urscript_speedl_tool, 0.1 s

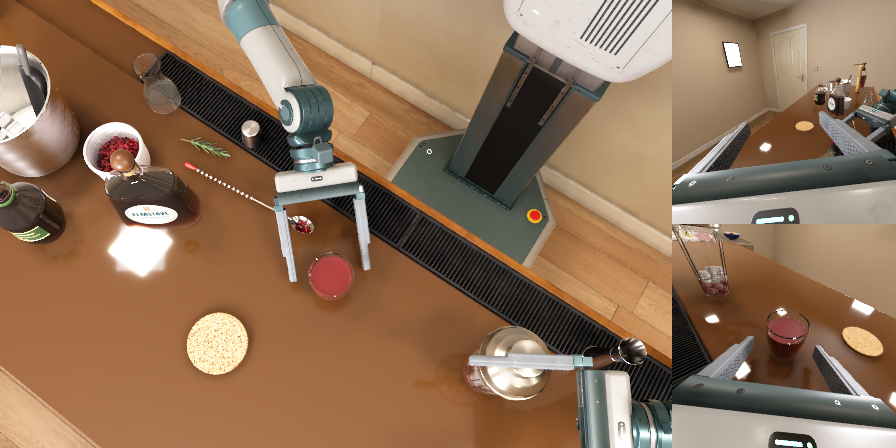R -2 923 240, 14 50 -85, -99 1 -16, 111. L 180 723 -1, -99 14 6, 5 -5 100, 128. Camera 961, 1 95 32, 100 -1 0

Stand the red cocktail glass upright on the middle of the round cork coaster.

speedl(in_tool([0.006, -0.002, 0.072, 0.00, 0.00, 0.00]), a=5) # right
rq_move(72) # right
speedl(in_tool([0.000, 0.000, 0.000, 0.00, 0.00, 0.00]), a=5) # left
rq_move(0) # left
